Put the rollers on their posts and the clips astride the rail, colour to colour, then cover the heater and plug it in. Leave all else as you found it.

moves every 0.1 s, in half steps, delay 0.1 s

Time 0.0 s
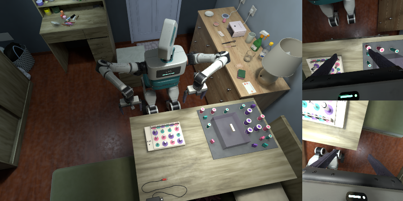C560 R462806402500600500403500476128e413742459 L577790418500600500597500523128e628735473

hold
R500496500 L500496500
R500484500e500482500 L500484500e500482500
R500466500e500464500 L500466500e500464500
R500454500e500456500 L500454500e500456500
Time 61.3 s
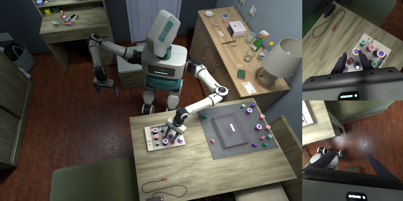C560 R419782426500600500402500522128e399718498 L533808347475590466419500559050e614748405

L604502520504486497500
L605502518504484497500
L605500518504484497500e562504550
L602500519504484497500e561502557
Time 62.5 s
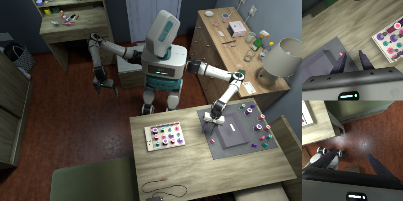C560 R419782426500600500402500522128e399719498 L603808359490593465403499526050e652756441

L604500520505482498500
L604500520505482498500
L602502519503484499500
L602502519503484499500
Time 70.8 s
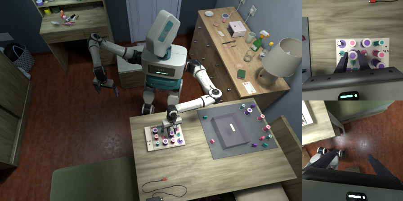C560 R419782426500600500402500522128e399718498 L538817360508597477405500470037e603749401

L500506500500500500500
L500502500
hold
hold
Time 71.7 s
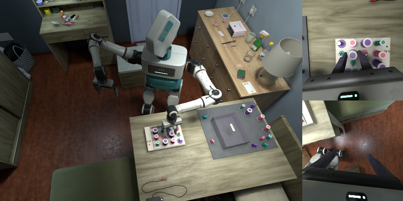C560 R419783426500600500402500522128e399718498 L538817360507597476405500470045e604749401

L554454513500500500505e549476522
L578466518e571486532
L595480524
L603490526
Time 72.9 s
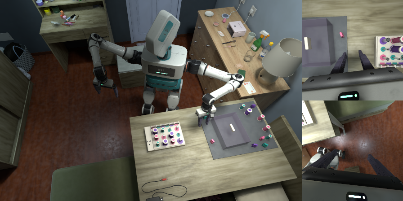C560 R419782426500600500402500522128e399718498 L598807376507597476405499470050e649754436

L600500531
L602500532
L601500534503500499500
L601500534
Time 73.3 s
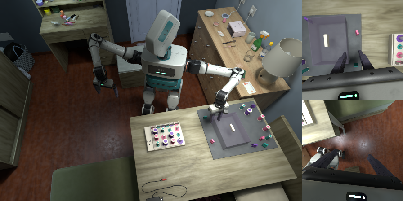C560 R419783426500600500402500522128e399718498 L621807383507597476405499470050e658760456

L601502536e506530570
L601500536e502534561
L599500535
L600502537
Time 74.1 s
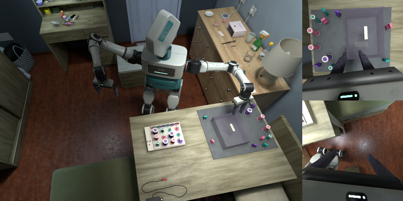C560 R419783426500600500402500522128e399718498 L666807399507597476405499470050e659771483

L599510539e496504522
L596514540e497504516
L594522539e497506510
L585534535
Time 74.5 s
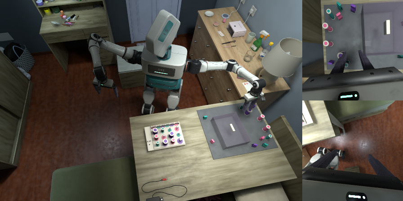C560 R419782426500600500402500522128e399718498 L688810408507597477405499470050e658773488

L570544530
L544544519
L521536508
L505520503
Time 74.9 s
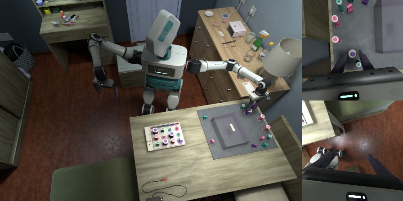C560 R419782426500600500402500522128e399718498 L701819414507597477405500470050e657774490

L500506500
hold
hold
L500500500
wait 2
L498514499
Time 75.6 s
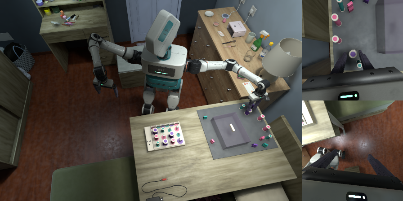C560 R419782426500600500402500522128e399718498 L701821414508597477405500470050e657774491

L498530499
L500534500e496514503
L500530500500500500480
L501520498
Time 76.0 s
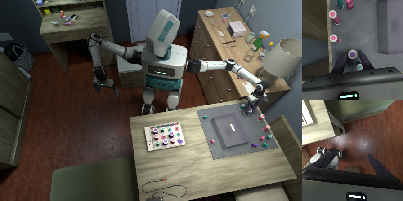C560 R419782426500600500402500522128e399718498 L701826414508597477405500470050e656776492

L500510500
L500504500
hold
hold
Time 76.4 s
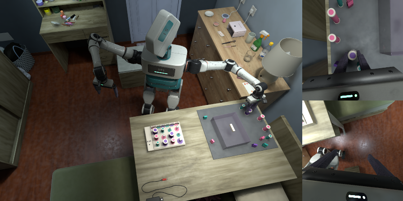C560 R419783426500600500402500522128e399718498 L701829414508597477405501470036e656776492

hold
L500504500499500502490
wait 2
L498482499
L496458498
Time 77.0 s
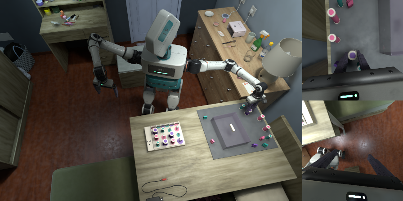C560 R419783426500600500402500522128e399718498 L701829414508597477405500470036e656776492

L484430492e506486487
L467414486e507488481
L444420477
L426434469e507476486
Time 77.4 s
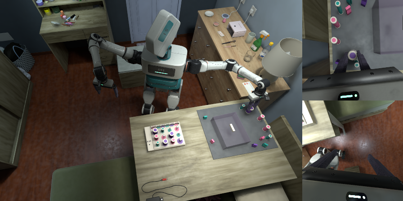C560 R419783426500600500402500522128e399718498 L697815412507597476405500470036e657774490

L415450461e507472486
L407464459e506482478
L403476457
L403484457
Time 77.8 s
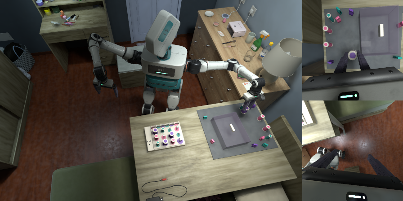C560 R419782426500600500402500522128e399718498 L679803404508597477405500470036e658769486

L403490457
L401496456
L401498456
L401500456
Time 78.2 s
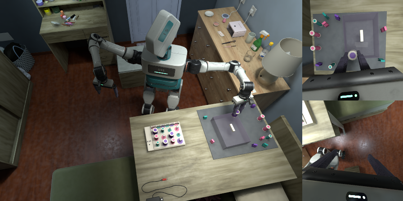C560 R419782426500600500402500522128e399718498 L657800395508597477405500470036e660766479

L401500456
L401500456500500500500
L400500458
L400498458
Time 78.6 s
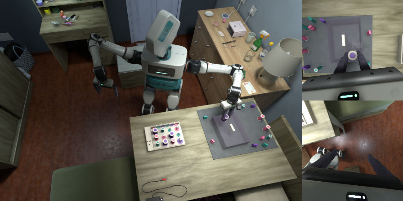C560 R419782426500600500402500522128e399718498 L634800385508597477405500470036e659761464

L403498457
Re500500500 L401500456e471474417
L401500456
L402498454
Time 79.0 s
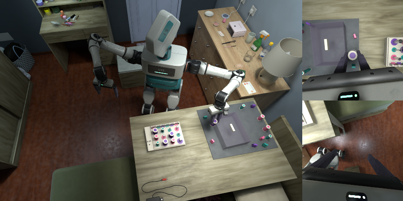C560 R419782426500600500402500522128e399718498 L612801376508597477405501470036e654756445

L403502457
L403500457
L401500456e435476424
L401502456e431474431
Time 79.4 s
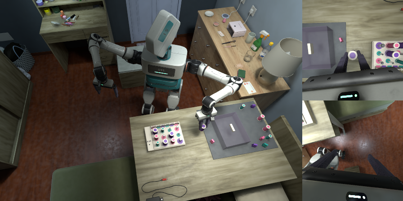C560 R419782426500600500402500522128e399718498 L590800366508597477405501470036e643751427

L401504456e427484435
L403506457e422490440
L408510460
L417514464
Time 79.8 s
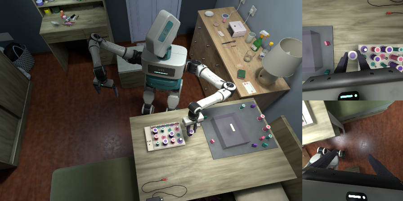C560 R419782426500600500402500522128e399718498 L568801357508597477405500470036e625747412

L443520475
L469524485
L489516495
L496504498
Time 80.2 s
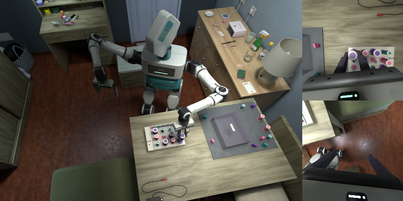C560 R419783426500600500402500522128e399718498 L554806351508597477405500470036e613748405

hold
hold
hold
L502514501
L502528501
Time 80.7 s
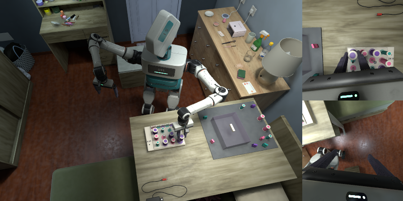C560 R419782426500600500402500522128e399718498 L554806351507597477405500470036e613748405

L500542500
L497548501
L498544499
L498532499500500500510
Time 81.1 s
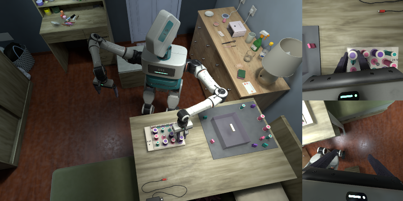C560 R419782426500600500402500522128e399718498 L554815351507597477405500470036e614752404

L498518499500500500509
hold
L498500499
hold
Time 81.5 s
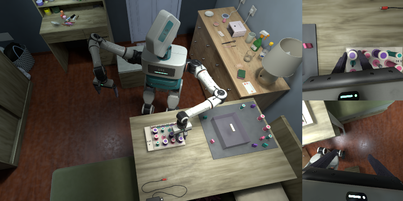C560 R419782426500600500402500522128e399718498 L554819351508597477405500470046e614754404

hold
hold
hold
L502480501
L505462503
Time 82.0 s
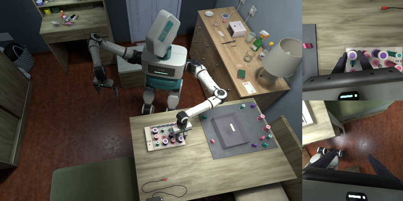C560 R419783426500600500402500522128e399718498 L554819351508597477405500470045e614754404

L523454511
L547458523500500500491
L571466532
L587480540
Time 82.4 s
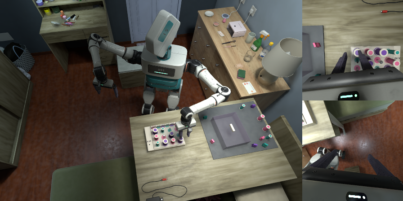C560 R419783426500600500402500522128e399718498 L561809354507597477405500470045e619750407

L594490544
L595496546
L594498548e571506573
L594500548
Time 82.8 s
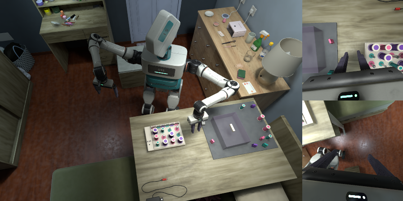C560 R419783426500600500402500522128e399718498 L582807364507597476405500470036e637752420

L593500547
L593500547
L594500548
L594500548
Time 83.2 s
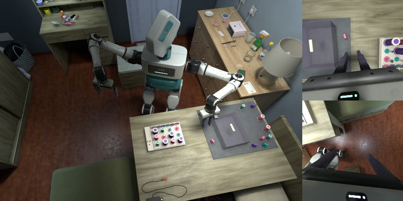C560 R419783426500600500402500522128e399718498 L603807375507597476405500470036e651755439

L592500549
L592502549
L592502549
L591500551
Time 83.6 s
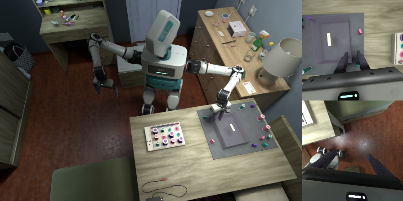C560 R419782426500600500402500522128e399718498 L624807385507597476405500470036e658761460

L593500552e503530581
L593500552
L590502553
L590502553
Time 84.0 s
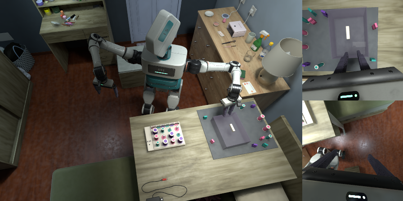C560 R419782426500600500402500522128e399718498 L645807397507597476405500470036e659767479

L590502553e488522556
L590504553
L589506555
L589510555500500500500
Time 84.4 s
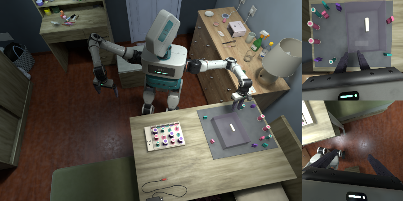C560 R419782426500600500402500522128e399718498 L665808409507597477405500470036e657771492

L587516554e487512536
L586522553e489512528
L577534548e490508526
L562542541e490508520
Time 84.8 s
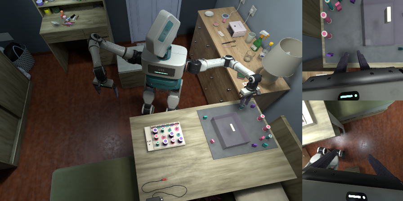C560 R419783426500600500402500522128e399718498 L683811419506597476405499470036e654774501

L539542526e491512514
L517538511
L504522502
L500506500
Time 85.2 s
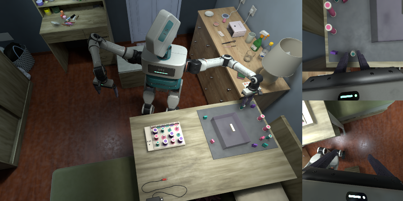C560 R419782426500600500402500522128e399718498 L692821426507597477405499470036e652776504

hold
hold
hold
L498514499
L499526497
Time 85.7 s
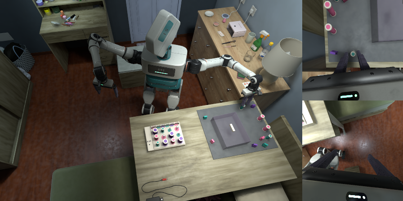C560 R419783426500600500402500522128e399718498 L692821425507597476405500470036e652776505

L499532497
L500530500500500500480
L499520502
L500510500
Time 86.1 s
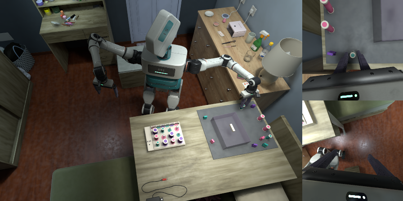C560 R419782426500600500402500522128e399718498 L692828425507597477405500470036e652777505

hold
hold
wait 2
L498480499500500500490e503500495
L497456496e506492492
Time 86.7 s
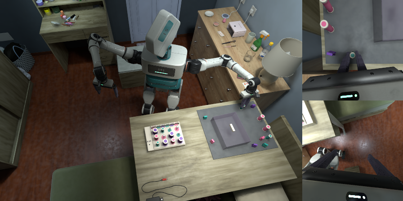C560 R419783426500600500402500522128e399718498 L692829425507597477405500470023e651777506

L486432489e511486481
L471418477502502501500e515480474
L454422462e518474469
L440436451500504500500e518462469
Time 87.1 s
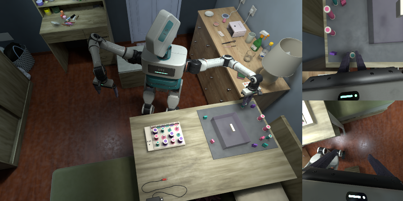C560 R419782426500600500402500522128e399718498 L689815422507597477404500471022e653774502

L428452443e516462468
L421466439500502500500e516476454
L416476439500504500500e514490449
L414482440499504502500
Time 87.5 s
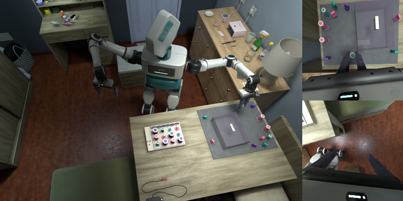C560 R419782426500600500402500522128e399718498 L673803410507597477404501472022e657768494

L411490445
L408494446499504502500
L407496448
L406498450500504500500
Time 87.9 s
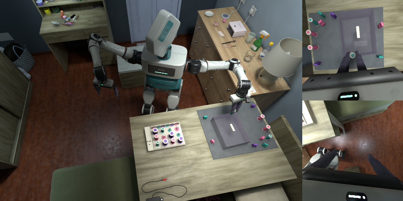C560 R419783426500600500402500522128e399718498 L653800398506597477403500475022e659764482

L405500454
L404500455499504502500
L402500459499504502500
L400500463499504502500
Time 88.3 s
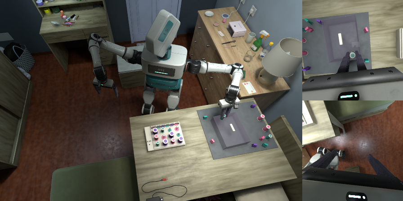C560 R419783426500600500402500522128e399718498 L631800387506597477403501477022e659761466

L399500464
L400500467500504500500
L399500471500504500500e467482417
L397500474499504502500e461476421
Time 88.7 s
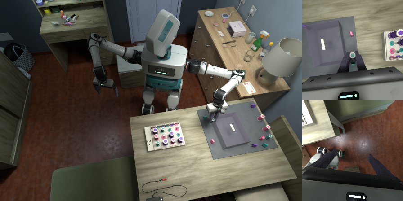C560 R419782426500600500402500522128e399718498 L609800380505597477402501480022e655758447

L398498477
L397498479500504500500
L395502482500504500500
L395502487
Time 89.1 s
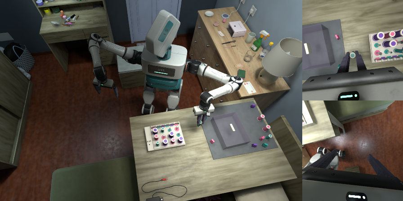C560 R419782426500600500402500522128e399718498 L585800374505597477402501483022e644753429

L393502490499504502500
L393502490
L394504493499504502500
L396508498e419484452
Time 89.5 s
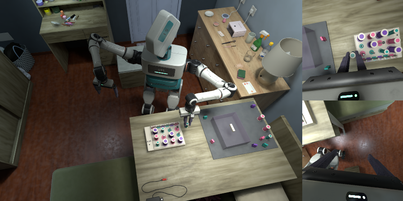C560 R419782426500600500402500522128e399718498 L562801372504597477401501485022e628750413

L402510501
L412512502497502501500
L439522502
L467524499
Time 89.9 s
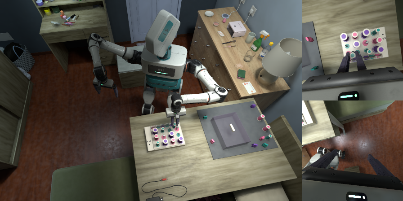C560 R419783426500600500402500522128e399718498 L540803372504597476401501486022e610748403

L487514500
L497504501
hold
hold
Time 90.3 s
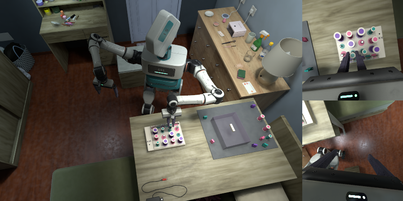C560 R419782426500600500402500522128e399718498 L535806372503597476401500487022e606749402

hold
L500514500
L499528502
L499542502
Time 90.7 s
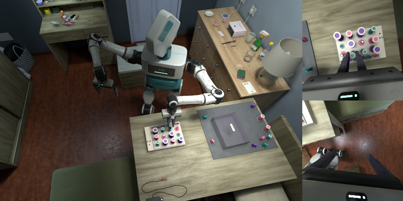C560 R419782426500600500402500522128e399718498 L535809372503597476401500487022e607750402

L500548500
L500544500502500501500
L500532500502500501510
L500518500500500500508
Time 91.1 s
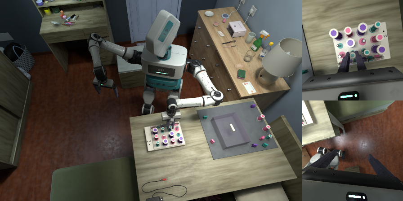C560 R419782426500600500402500522128e399718498 L535818373503597476401500487022e607755401

L500508500
hold
hold
hold
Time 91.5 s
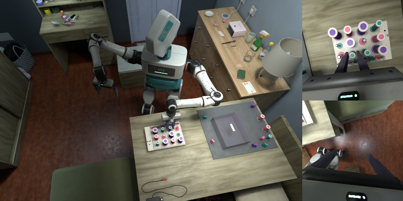C560 R419782426500600500402500522128e399718498 L535820373503597476401500487031e607756401

hold
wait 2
L500480500
L504460500
L524452501
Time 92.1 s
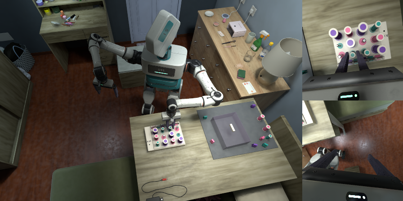C560 R419782426500600500402500522128e399718498 L535817373503597476401500487030e607755401

L550454502500498500512
L578464505500496500500
L595476506500496500500
L602488505500496500500
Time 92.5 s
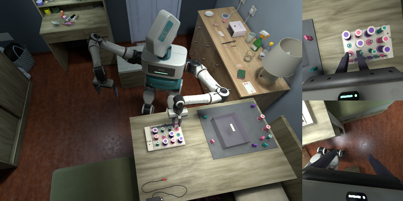C560 R419783426500600500402500522128e399718498 L549808373503597476401500485030e616752406

L604494506501494498500e581500557
L605498509503494499500
L604500511503494499500
L604500511500494500500
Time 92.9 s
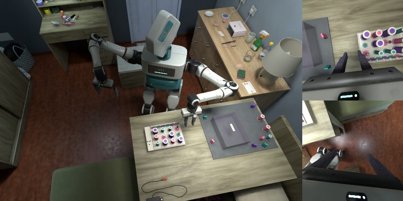C560 R419783426500600500402500522128e399718498 L572806375504597477402500481042e635753418

L602500510500494500500
L604500511501494498500
L604502511501494498500
L603502512501494498500
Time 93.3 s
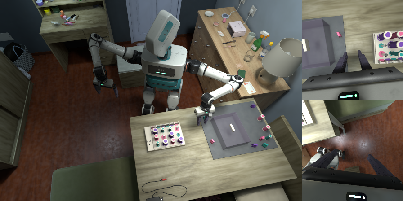C560 R419782426500600500402500522128e399718498 L595806377505597477403499477042e649756435

L603500512501494498500
L603498512500494500500
L605500513500494500500
L604500515499494497500
